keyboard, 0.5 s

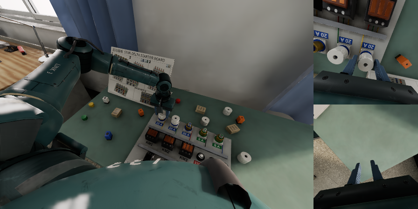R 521 379 -24, -1 100 0, 71 0 71, 29. L 29 491 386, 1 100 0, -91 1 41, 48. Base. Head 25 47. Camera 550, 0 73 68, 100 0 0

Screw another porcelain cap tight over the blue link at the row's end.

L> k1 q62
